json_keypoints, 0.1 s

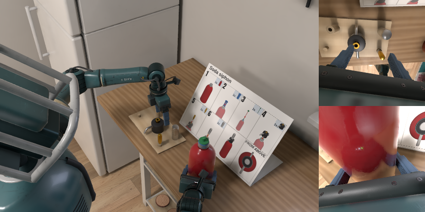R 536 190 64, 47 82 -32, 87 -50 1, 91. L 459 451 123, 9 -8 -99, 12 -99 9, 82. Base. Camera 210 -507 1075, 18 72 -67, 97 -24 0
{"right": {"points": [479.4, 91.4, 103.3, 487.9, 217.4, 64.1, 584.4, 162.0, 64.7]}, "left": {"points": [448.3, 460.1, 241.7, 465.3, 400.5, 127.0, 452.8, 501.2, 118.0]}, "base": [0.0, 0.0, 0.000]}

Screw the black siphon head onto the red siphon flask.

{"right": {"points": [479.4, 91.5, 103.4, 493.0, 214.7, 64.0, 579.7, 164.9, 65.1]}, "left": {"points": [449.2, 484.1, 215.6, 463.6, 432.7, 96.6, 439.4, 531.6, 94.6]}, "base": [-0.1, 0.2, 0.000]}
